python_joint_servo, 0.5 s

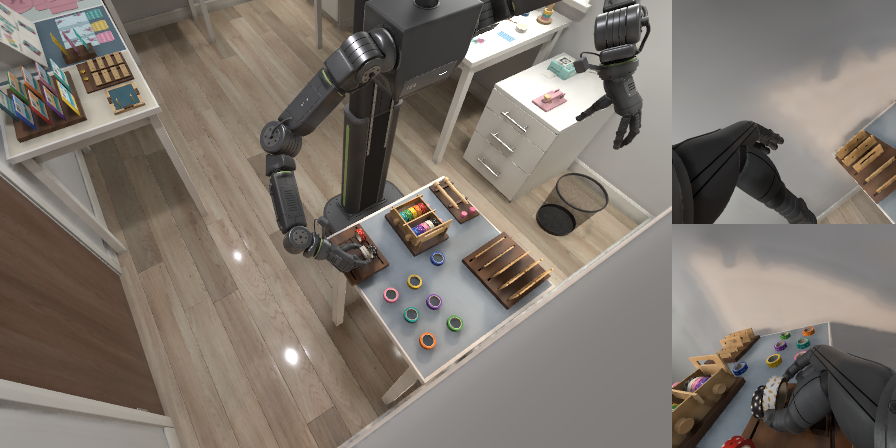R joints -18 50 9 78 128 -60 -28, 391 -386 59, 2 87 -48, 100 -2 0, 23, tips 12 15 104, 13 63 105, 5 38 53, -8 36 47, -18 35 43. L joints 133 29 -115 97 93 -67 66, 561 91 437, 0 0 -100, -100 0 0, 81, tips 13 10 103, 18 -89 104, 3 -90 105, -11 -90 102, -24 -88 86. Torso joints 780. Base. Camera 760 -722 986, -45 29 -84, 53 85 1
right.servo_j([-0.318, 0.867, 0.152, 1.355, 2.237, -1.039, -0.489])
right.gripper.move(0.023)
right.move_thumb(0.012, 0.015, 0.104)
right.move_index(0.013, 0.063, 0.105)
right.move_middle(0.005, 0.038, 0.053)
right.move_ring(-0.008, 0.036, 0.047)
right.move_little(-0.018, 0.035, 0.043)
left.servo_j([2.315, 0.514, -2.012, 1.687, 1.615, -1.172, 1.145])
left.gripper.move(0.081)
left.move_thumb(0.013, 0.010, 0.103)
left.move_index(0.018, -0.089, 0.104)
left.move_middle(0.003, -0.090, 0.105)
left.move_ring(-0.011, -0.090, 0.102)
left.move_little(-0.024, -0.088, 0.086)
torso.move(0.780)
base.move(0.000, 0.000, 0.000)

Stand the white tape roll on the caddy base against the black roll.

right.servo_j([-0.290, 0.847, 0.125, 1.330, 2.220, -1.042, -0.513])
right.gripper.move(0.008)
right.move_thumb(0.013, 0.030, 0.101)
right.move_index(0.014, 0.048, 0.102)
right.move_middle(0.005, 0.037, 0.054)
right.move_ring(-0.009, 0.036, 0.047)
right.move_little(-0.018, 0.034, 0.043)
